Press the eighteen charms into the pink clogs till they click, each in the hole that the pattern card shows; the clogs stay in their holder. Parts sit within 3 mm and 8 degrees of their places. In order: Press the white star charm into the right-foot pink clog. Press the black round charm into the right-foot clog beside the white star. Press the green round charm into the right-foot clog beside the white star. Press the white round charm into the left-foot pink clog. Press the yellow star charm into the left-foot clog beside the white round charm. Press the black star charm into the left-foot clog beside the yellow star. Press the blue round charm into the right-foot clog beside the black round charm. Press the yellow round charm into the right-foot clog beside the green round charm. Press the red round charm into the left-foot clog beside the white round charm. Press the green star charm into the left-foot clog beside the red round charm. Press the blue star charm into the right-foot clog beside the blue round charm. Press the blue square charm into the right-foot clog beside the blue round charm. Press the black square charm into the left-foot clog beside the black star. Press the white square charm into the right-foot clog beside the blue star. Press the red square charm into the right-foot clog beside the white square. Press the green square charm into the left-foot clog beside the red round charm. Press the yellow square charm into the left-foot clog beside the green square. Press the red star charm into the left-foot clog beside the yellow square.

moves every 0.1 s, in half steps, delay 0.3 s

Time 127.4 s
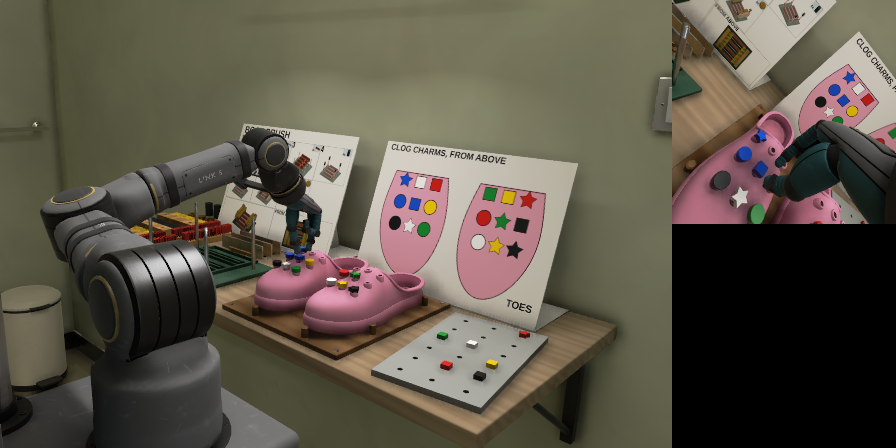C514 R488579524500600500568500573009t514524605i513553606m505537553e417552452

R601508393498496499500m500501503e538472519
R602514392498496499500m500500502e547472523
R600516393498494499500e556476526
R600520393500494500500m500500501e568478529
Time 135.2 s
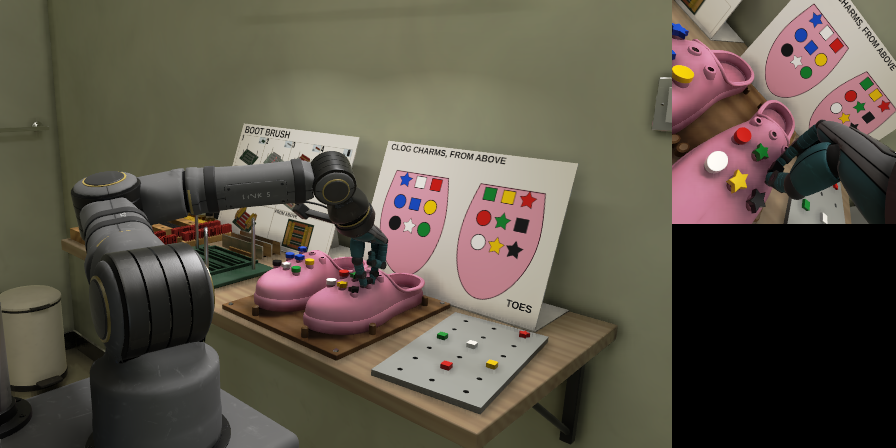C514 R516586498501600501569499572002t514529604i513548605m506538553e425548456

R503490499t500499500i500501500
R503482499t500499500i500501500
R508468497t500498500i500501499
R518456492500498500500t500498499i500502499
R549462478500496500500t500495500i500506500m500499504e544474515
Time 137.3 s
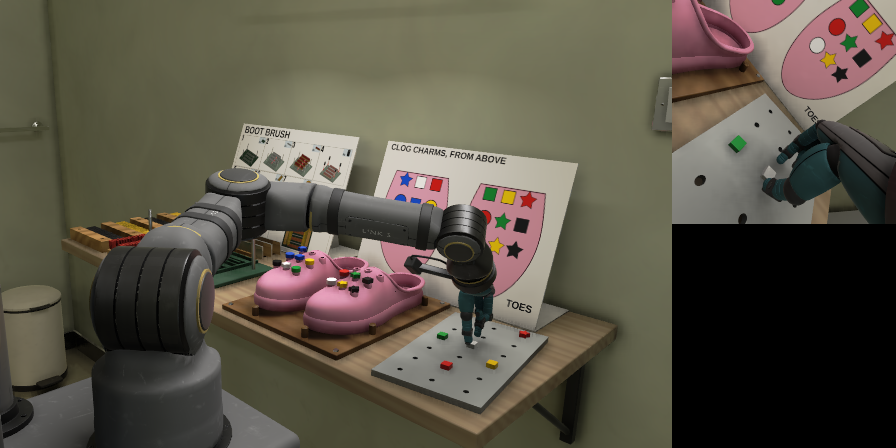C514 R557601478500600500559500581013t513522604i513557606m505537562e467547462

Rt500503500i500496500
R498504499t500505500i500494500
R498504499499500502500i500494500
Rt500504500i501492499
Rt500504500i501492499
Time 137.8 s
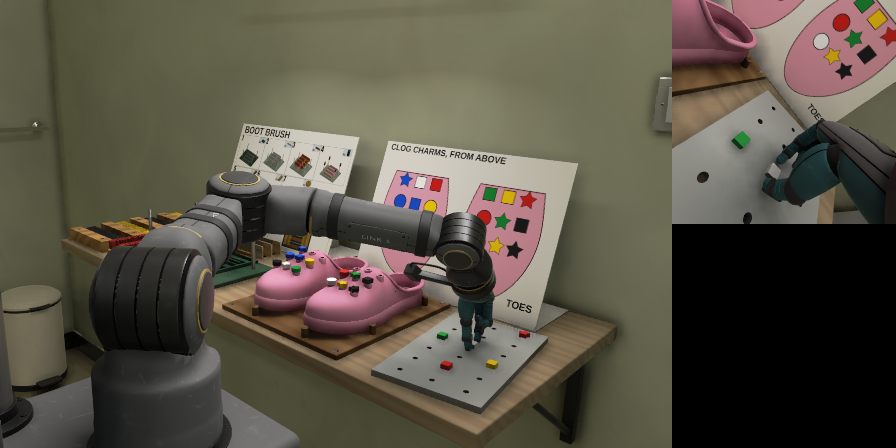C514 R557603478501600500559500581012t513522604i513557606m505537562e467548462

Rt500504500i501492499
Rt500501499i500497499
Rt500505498i501493497m500500499
Rt500508497i501491496m500500497
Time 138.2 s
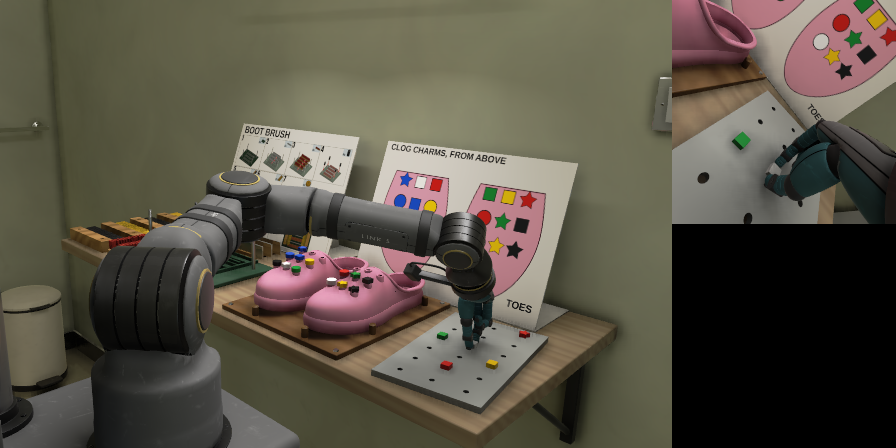C514 R557603478500600500559500581005t513526605i513551606m505537562e467548462

hold
R501500498i501492498m500500497
R501490498m500500497
R498478499t501508498
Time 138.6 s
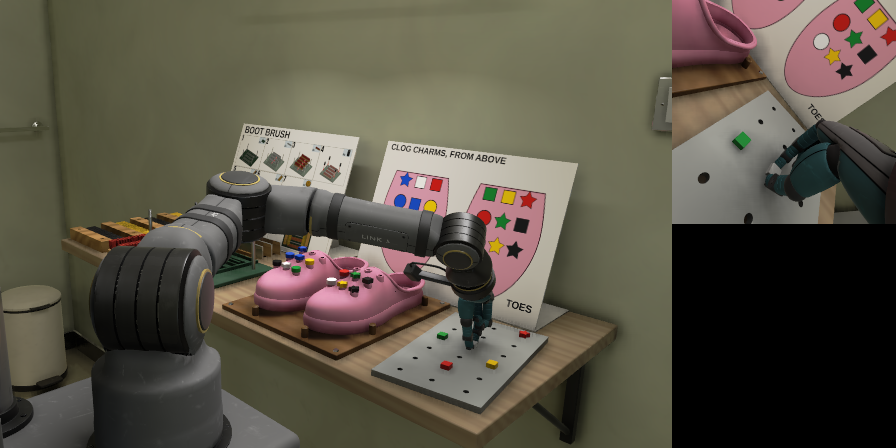C514 R557603478500600500559500581004t513527604i513549605m505537561e467548462

R493458506m500500497
R482442514
R460426532500502500500e452476501
R437418551500504500500m500500498e429476500
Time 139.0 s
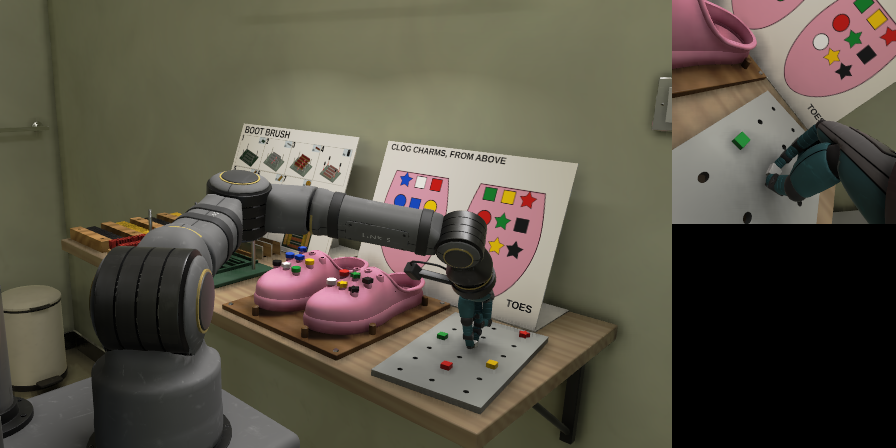C514 R557602478500600500559500581003t513527604i513549606m505537558e467547462

R418420567500506500500e415482499
R408428578e408484494
R402438582500506500500m500501498e409490491
R397446582500506500500e411496487
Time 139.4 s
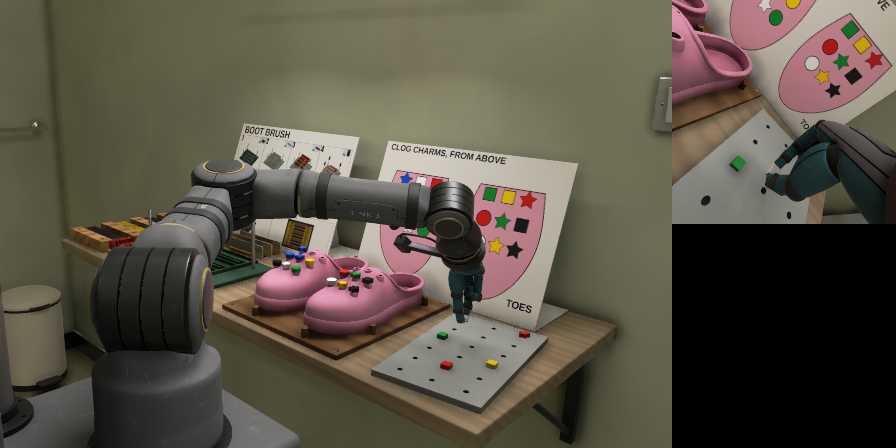C514 R552592482500600500560500580003t513527604i513549606m506537556e461543462

R397452584500506500500e416502485
R394456585500506500500e423508483
R393462587499506502500e432512482
R392466589501506503500e442516484
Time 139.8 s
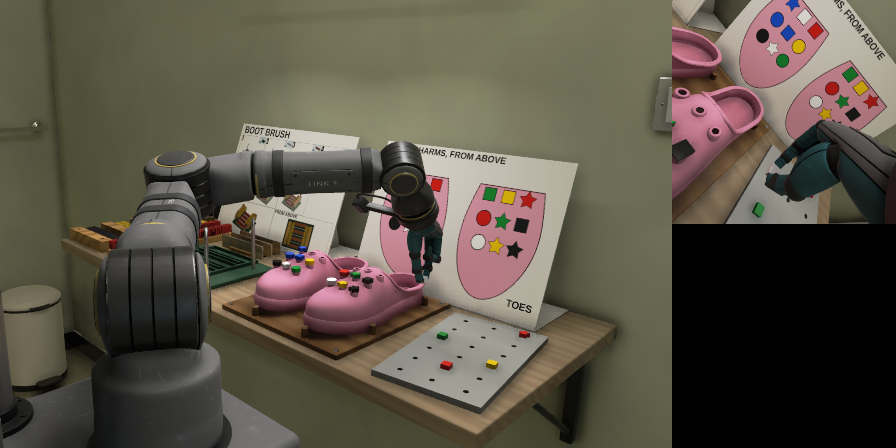C514 R536581495500600500562500578004t513527604i513549606m506538553e445541461

R392472589502506501500
R392476589502506501500
R391484588500506500500e466518489
R393490587500506500500e475520492
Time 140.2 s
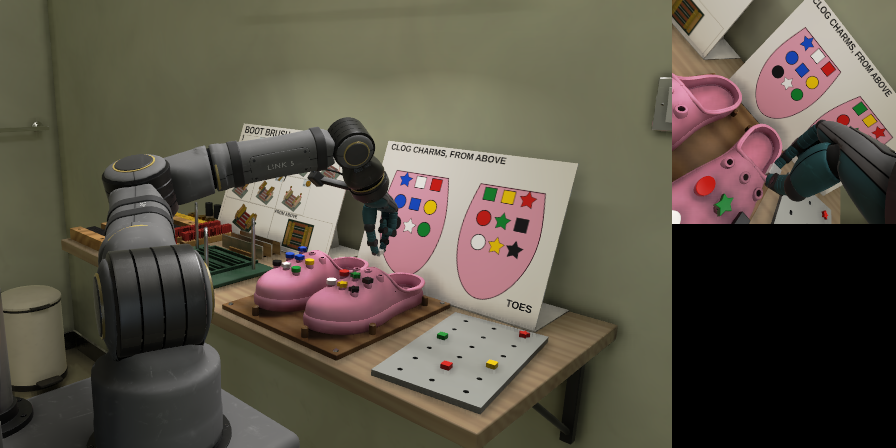C514 R519574510500600500565500576004t513527604i513549606m506538553e433543459

R409504574e481522495
R431516557e486520497
R459526533502502501500
R481530516
